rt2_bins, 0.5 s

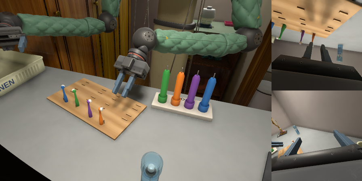R 838 -162 217, 55 83 -14, 83 -55 0, 110. L 653 162 92, 76 6 -64, -7 100 1, 27. Camera 1000 456 419, -68 -45 -58, -57 82 3

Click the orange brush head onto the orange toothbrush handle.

0 128 128 128 128 128 128 0 168 119 110 127 127 124 192
